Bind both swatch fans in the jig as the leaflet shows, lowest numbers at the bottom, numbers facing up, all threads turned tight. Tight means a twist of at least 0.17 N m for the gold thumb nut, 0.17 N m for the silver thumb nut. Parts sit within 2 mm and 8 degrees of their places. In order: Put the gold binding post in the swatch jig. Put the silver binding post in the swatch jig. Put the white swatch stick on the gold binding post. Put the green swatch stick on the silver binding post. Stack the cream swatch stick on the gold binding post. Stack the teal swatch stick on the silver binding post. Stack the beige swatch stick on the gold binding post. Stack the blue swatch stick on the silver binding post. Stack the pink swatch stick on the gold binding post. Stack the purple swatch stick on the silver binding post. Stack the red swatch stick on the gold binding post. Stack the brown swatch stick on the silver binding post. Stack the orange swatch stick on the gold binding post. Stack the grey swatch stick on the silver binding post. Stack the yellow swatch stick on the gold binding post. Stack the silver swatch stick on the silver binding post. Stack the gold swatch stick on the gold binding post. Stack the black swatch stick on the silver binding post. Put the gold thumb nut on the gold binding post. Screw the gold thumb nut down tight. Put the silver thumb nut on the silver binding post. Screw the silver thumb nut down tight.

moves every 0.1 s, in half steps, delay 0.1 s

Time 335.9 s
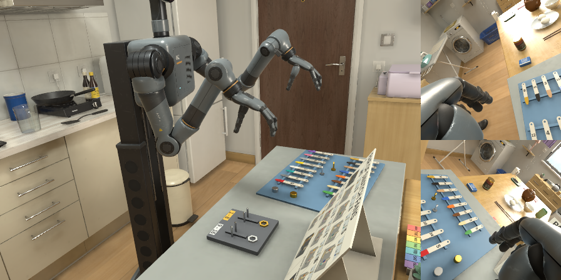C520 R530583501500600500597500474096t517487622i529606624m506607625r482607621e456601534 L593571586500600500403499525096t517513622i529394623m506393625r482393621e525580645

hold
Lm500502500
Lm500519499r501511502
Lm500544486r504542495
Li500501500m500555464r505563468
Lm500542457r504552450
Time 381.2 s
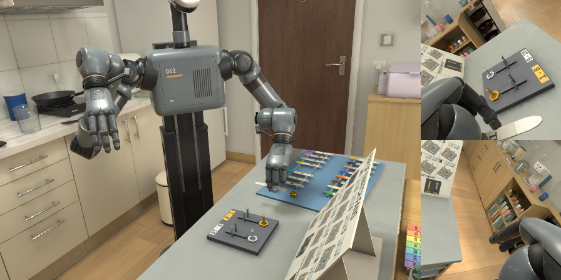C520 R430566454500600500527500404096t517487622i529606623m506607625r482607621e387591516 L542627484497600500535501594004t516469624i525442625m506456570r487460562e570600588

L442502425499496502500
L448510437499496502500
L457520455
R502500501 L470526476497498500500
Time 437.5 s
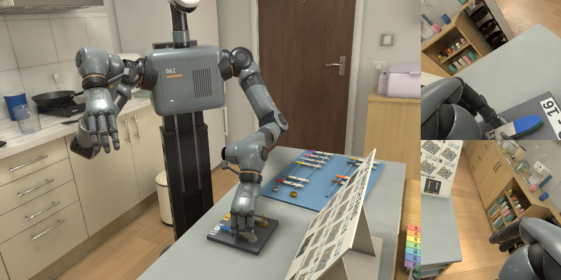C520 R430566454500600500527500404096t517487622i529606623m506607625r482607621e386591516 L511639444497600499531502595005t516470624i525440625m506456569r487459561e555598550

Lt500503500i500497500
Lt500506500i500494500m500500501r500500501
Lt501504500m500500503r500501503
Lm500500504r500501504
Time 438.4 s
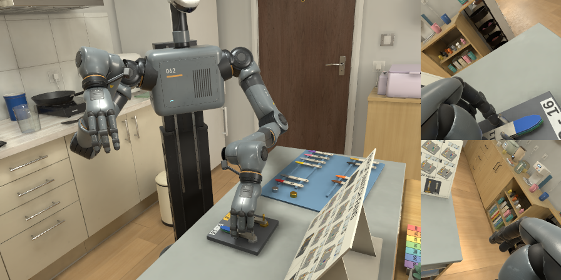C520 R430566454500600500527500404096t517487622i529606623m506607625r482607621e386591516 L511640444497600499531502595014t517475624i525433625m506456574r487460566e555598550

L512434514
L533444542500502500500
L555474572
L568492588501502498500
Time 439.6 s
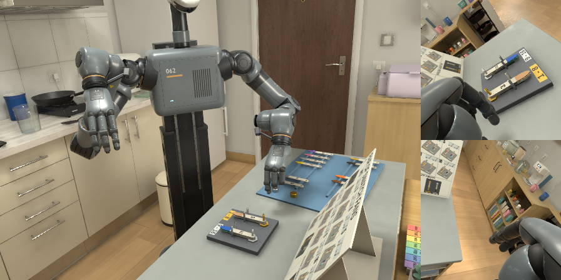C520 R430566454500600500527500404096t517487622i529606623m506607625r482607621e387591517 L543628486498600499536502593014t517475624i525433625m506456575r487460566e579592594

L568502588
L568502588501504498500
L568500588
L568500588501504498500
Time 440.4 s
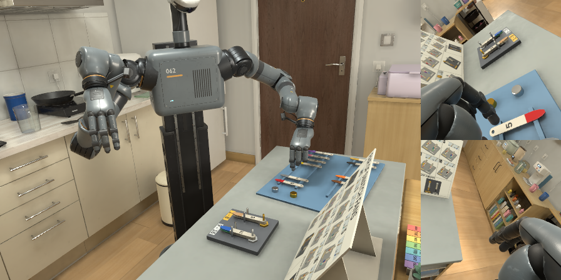C520 R430566454500600500527500404096t517487622i529606623m506607625r482607621e387591516 L571628522499600499541501591014t517475624i525433625m506456575r487460566e578569634

L568502588
L570502589502502501500
L570500589503504500500e455504533
L570500589e450526524
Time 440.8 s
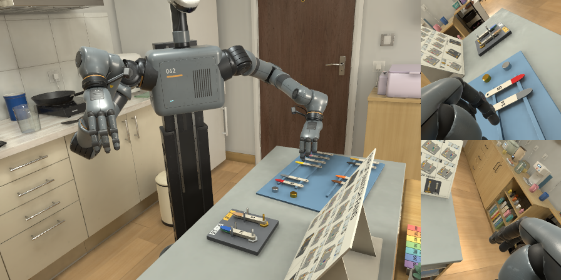C520 R430566454500600500527500404096t517487622i529606623m506607625r482607621e386591516 L585628541500600499543501590014t517475624i525433625m506456575r487460566e569563645

L568504588503502500500e450540514
L565512585502502501500e467528507
L558520578502504501500
L543534555
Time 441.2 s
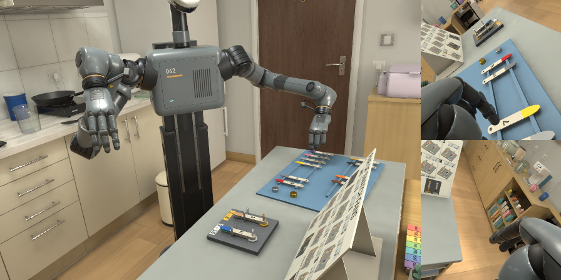C520 R430566454500600500527500404096t517487622i529606623m506607625r482607621e387591516 L601629562500600499545501589014t517475624i525433625m506456575r487460566e559569649

L525544530
L511532512
L502512504501500498500
L499500502
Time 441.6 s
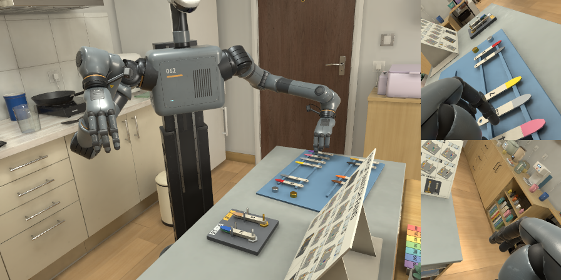C520 R430566454500600500527500404096t517487622i529606623m506607625r482607621e387591516 L608636570499600500546501589014t517475624i525433625m506456575r487460566e559571648

hold
L500502500
L501516498
L500528497500502500500
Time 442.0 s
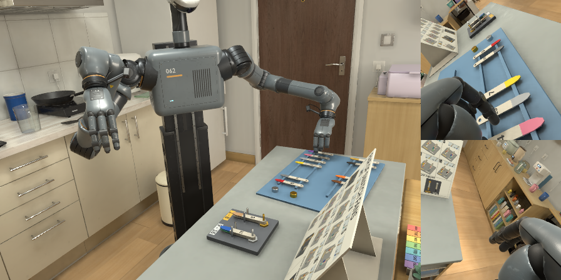C520 R429566454500600500527500404096t517487622i529606623m506607625r482607621e386591516 L608636570500600500546500589014t517475624i525433625m506456575r487460566e559571649

L497528497
L498522499
L500514500
hold
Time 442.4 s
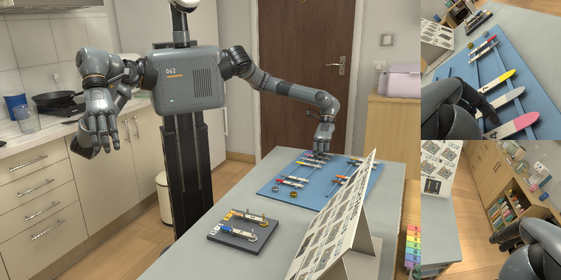C520 R430566454500600500527500404096t517487622i529606623m506607625r482607621e386591516 L607642570500600500547500588014t517475624i525433625m506456575r487460566e559573647

hold
Li500499500
Lt500497500i500503500
Lt500495500i500506500
L500500500
L502500501t500495500i499507500
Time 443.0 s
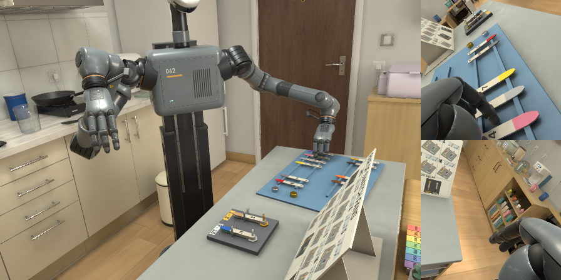C520 R429566454500600500527500404096t517487622i529606623m506607625r482607621e386591516 L607642570500600500547500588013t517474624i525433625m506456575r487460566e559573647

Lt500496500i500507499
L500500503t500496500i500507499
Lt500500499i500505499
Lt501496498i500505498m500500499r500500499
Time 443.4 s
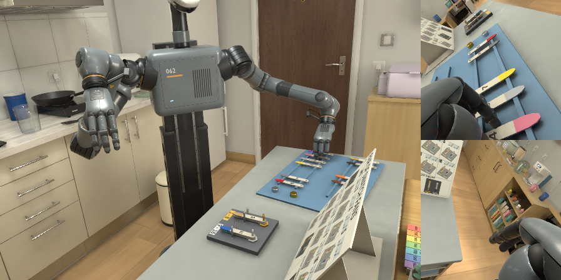C520 R430566454500600500527500404096t517487622i529606623m506607625r482607621e386591516 L607642570500600500547500588004t517469624i525440625m506456575r487460566e559573647

L498496499m500500497r500499498
L493476492t501494499r500500497
L487456482500498500500t501495499m500500497r500500497
L470446458
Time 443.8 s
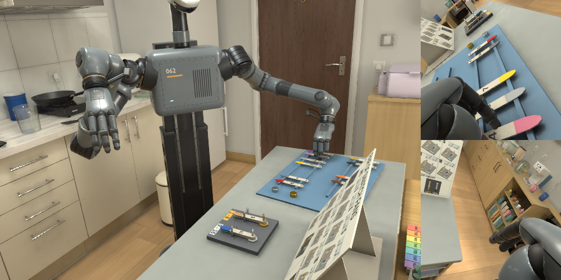C520 R430566454500600500527500404096t517487622i529606623m506607625r482607621e386591516 L607641570500600500547500588004t517469623i525441625m506456573r487460565e559572648

L452446436499496502500m500500497r500499498
L442462422
L440478418500496503500
L437488416499496502500
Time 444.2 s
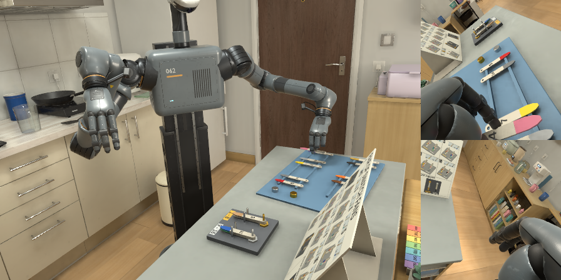C520 R430566454500600500527500404096t517487622i529606623m506607625r482607621e386591516 L599630560500600500545500589003t517469623i525441625m506456570r487459562e560571648

L437494416499496502500e530508475
L435496415499496502500e533512468
L437498416499496502500
L435498415497496500500
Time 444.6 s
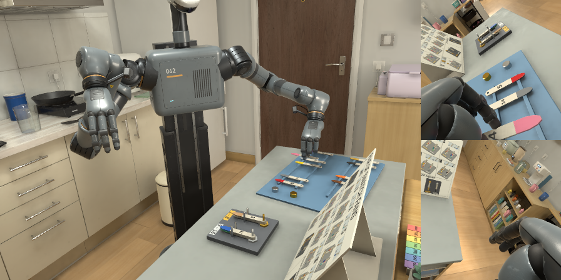C520 R430566454500600500527500404096t517487622i529606623m506607625r482607621e386591516 L584628539498600500542500591003t517469623i525441625m506456569r487459561e566573642

L437498416497496500500
L435496417500496500500
L435498415500496500500
L435498412497496500500
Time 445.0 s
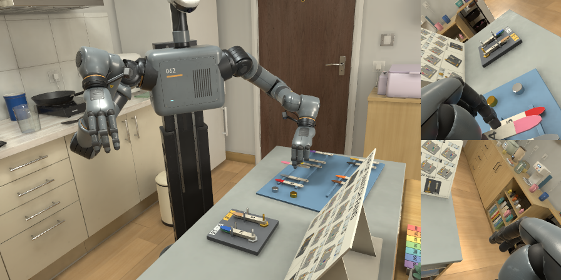C520 R430566454500600500527500404096t517487622i529606623m506607625r482607621e386591517 L572628523498600500540501592003t517469623i525441625m506456569r487459561e574579630

L435498415499496502500
L435498415499496502500e502552412
L435498415499496502500
L435498415499496502500
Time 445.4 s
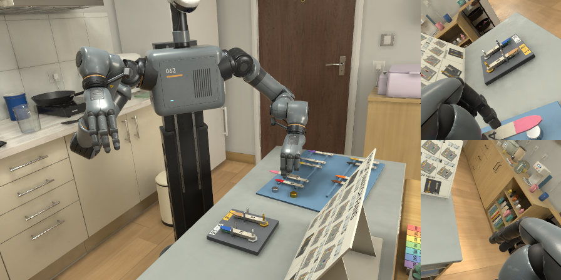C520 R430566454500600500527500404096t517487622i529606623m506607625r482607621e386591517 L558627505498600500537501593003t517469623i525441625m506456569r487459561e577588612

L437498416497496500500
L435498417497496500500
L435498417499496502500
L435496415499496502500
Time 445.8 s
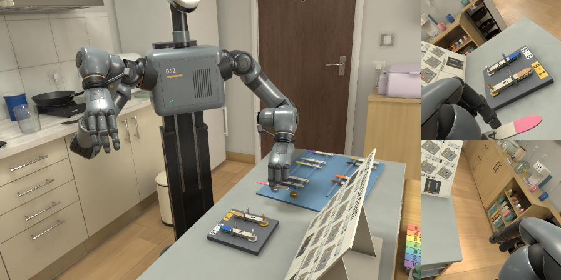C520 R430566454500600500527500404096t517487622i529606623m506607625r482607621e386591516 L542627484497600499534502594003t517469623i525441625m506456569r487459561e574597591

L437498419499496502500
L441506430499496502500
L451516446
L465524467497498500500
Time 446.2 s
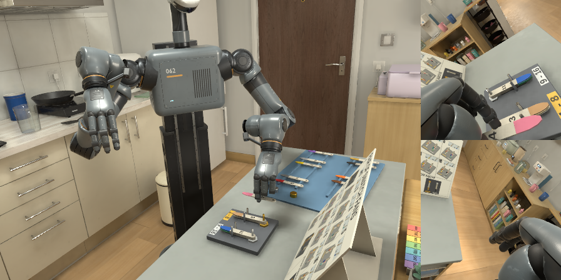C520 R430566454500600500527500404096t517487622i529606623m506607625r482607621e386591516 L530627468496600499531502595003t517469623i525441625m506456569r487459561e567600572

L474528484
L487518497
L497506500
hold
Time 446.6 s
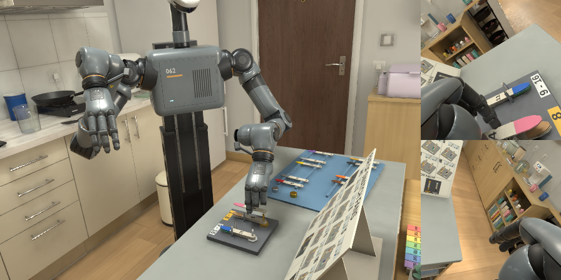C520 R430566454500600500527500404096t517487622i529606623m506607625r482607621e386591516 L523632462496600499530503595003t517469623i525441625m506456569r487459561e563601567

hold
L496504499501500498500
L493508497
L493508497501500498500
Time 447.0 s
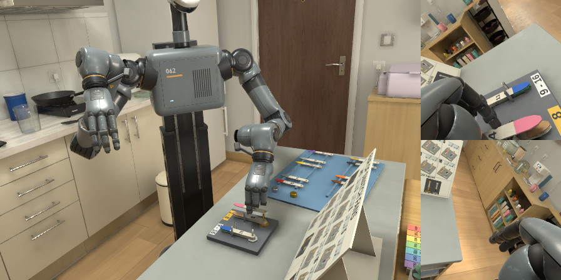C520 R430566454500600500527500404096t517487622i529606623m506607625r482607621e386591516 L522633462496600499530502595003t517469623i525441625m506456569r487459561e563602567

L496506499
L500508500
L502508501
hold
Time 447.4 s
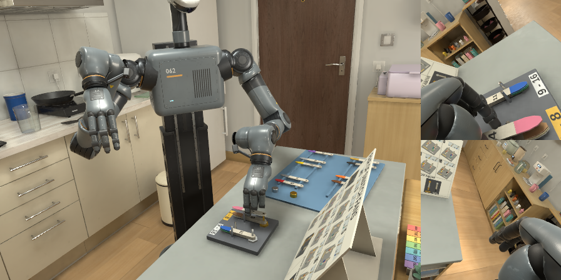C520 R430566454500600500527500404096t517487622i529606623m506607625r482607621e386591516 L522634461497600499530502595003t517469623i525441625m506456569r487459561e562602567

L500502500
hold
hold
L500508500
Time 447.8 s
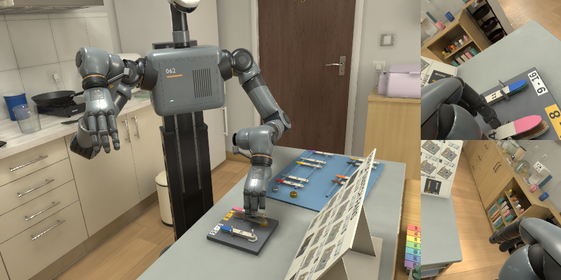C520 R430566454500600500527500404096t517487622i529606623m506607625r482607621e386591516 L522635461497600499530502595003t517469623i525441625m506456569r487459561e562602567

L500516500
L500518500
L500514500
L502510501
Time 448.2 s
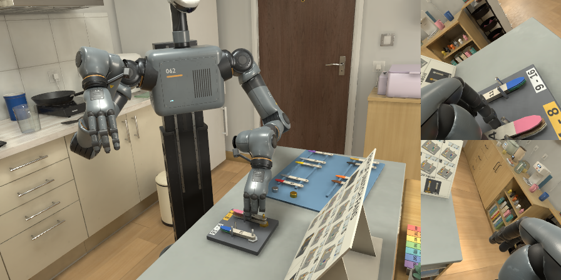C520 R430566454500600500527500404096t517487622i529606623m506607625r482607621e386591516 L522637461497600499530501595003t517469623i525441625m506456569r487459561e562602567

hold
hold
L500500500
Lt501497500i500503500
Lt500499500i500501500
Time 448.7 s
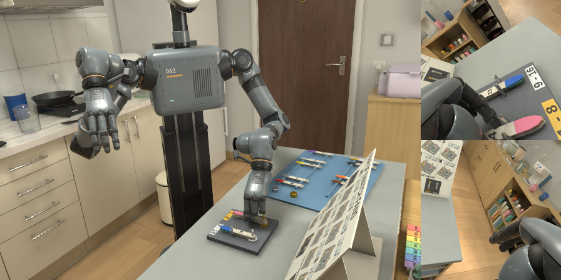C520 R430566454500600500527500404096t517487622i529606623m506607625r482607621e386591516 L522639461497600499530502595003t517469623i525441625m506456569r487459561e561602568

Lt500501500i500499500
Lt500501500
Lt500502500i500498500
Lt500503500i500497500
Lt500505500i500494500m500500501r500500501
Lm500500503r500501503
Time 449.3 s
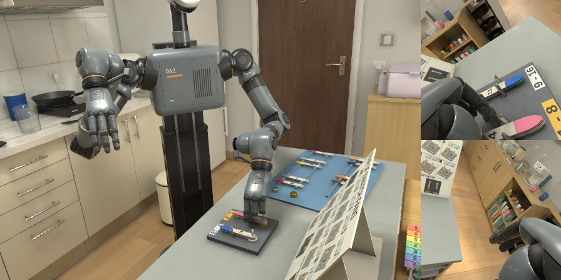C520 R430566454500600500527500404096t517487622i529606623m506607625r482607621e386591516 L522639461497600499530502595006t516470623i525439625m506456569r487459561e561602568

Lt500502500i500496500m500500504r500501504
Lm500500504
Lm500500503r500500502
hold
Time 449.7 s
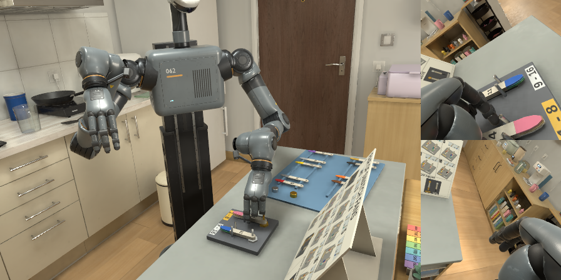C520 R430566454500600500527500404096t517487622i529606623m506607625r482607621e386591516 L522639461497600499530502595013t516474623i525433625m506456572r487460565e561602568

L500494503r500500501
L505462507
L515436517
L536446544500502500500
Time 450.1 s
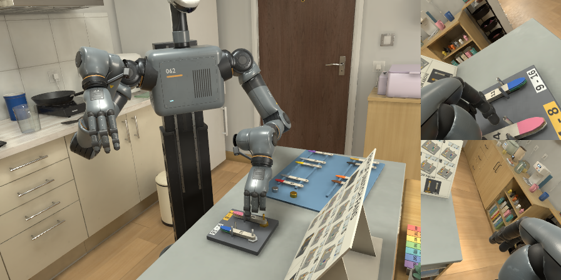C520 R430566454500600500527500404096t517487622i529606623m506607625r482607621e386591516 L522636462497600499530502595013t516475623i525433625m506456574r487460566e562602568

L556476573501504498500
L570492589501504498500
L571500590500504500500
L570502589500504500500e530478603
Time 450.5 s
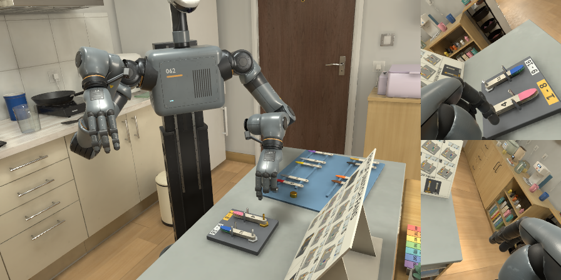C520 R430566454500600500527500404096t517487622i529606623m506607625r482607621e386591516 L535628478498600499532502595013t516474623i525433625m506456574r487460566e570600581

L570502589503504500500
L568502588503504500500
L569502589501504498500
L570502589501504498500
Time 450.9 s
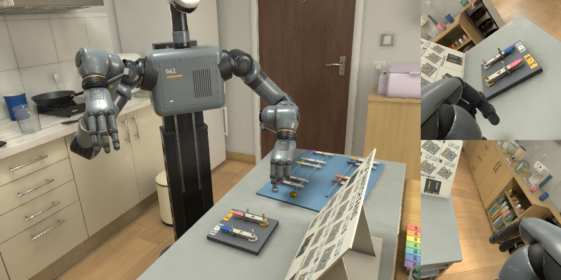C520 R430566454500600500527500404096t517487622i529606623m506607625r482607621e387591516 L550628497498600499535502594013t516474623i525433625m506456574r487460566e576593603

L571500590503504500500e500446595
L572500589503504500500
L571502588501504498500
L570502589501504498500
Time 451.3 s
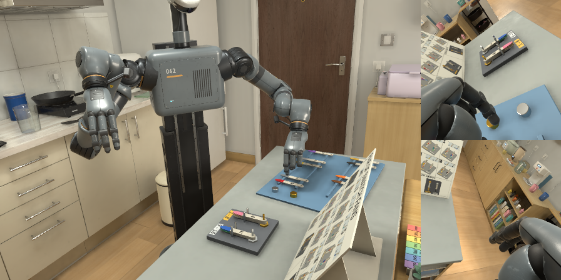C520 R430566454500600500527500404096t517487622i529606623m506607625r482607621e387591516 L563628514498600499537501593013t516474623i525433625m506456574r487460566e577581624

L570502589
L572502589502504501500
L571502588
L571500588501504498500
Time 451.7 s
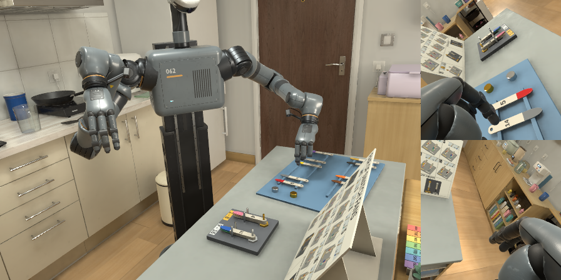C520 R430566454500600500527500404096t517487622i529606623m506607625r482607621e387591516 L578628533499600499540501592013t516474623i525433625m506456574r487460566e571571640

L570502589
L571502590503504500500e465494528
L571500590503504500500e460520514
L571502588e465526508
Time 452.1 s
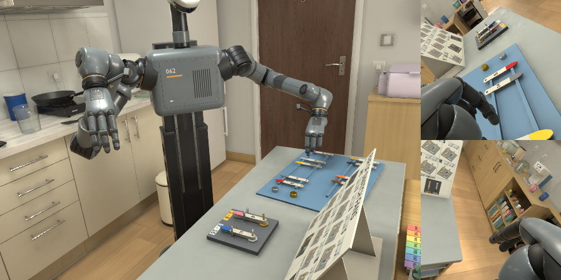C520 R430566454500600500527500404096t517487622i529606623m506607625r482607621e387591516 L593628552499600499542501591013t516474623i525433625m506456574r487460566e563567648

L571504588503504500500e473532499
L568510585e487522494
L560518576502504501500
L545534556
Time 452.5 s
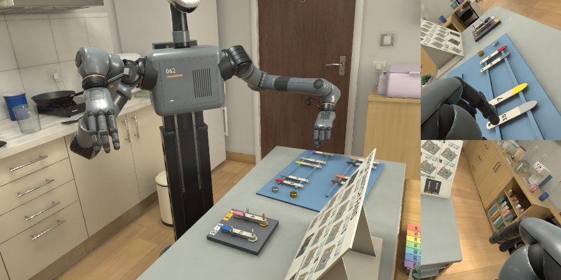C520 R430566454500600500527500404096t517487622i529606623m506607625r482607621e386591516 L610629573500600500545500589013t516474623i525433625m506456574r487460566e556572649

L526544531501502498500
L512532514
hold
hold
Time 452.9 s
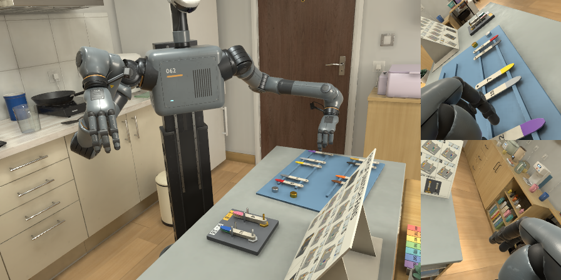C520 R430566454500600500527500404096t517487622i529606623m506607625r482607621e386591517 L615636579500600500546500589013t516474623i525433625m506456574r487460566e557574647

L498500499
L500504500
L501516498
L500528497
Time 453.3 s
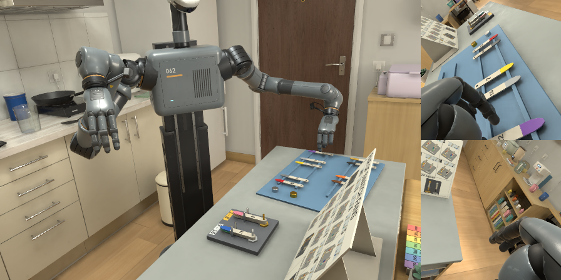C520 R430566454500600500527500404096t517487622i529606623m506607625r482607621e386591517 L615636579500600500546500589013t516474623i525433625m506456574r487460566e557574647

L498530499
L498524499
L500512500
hold
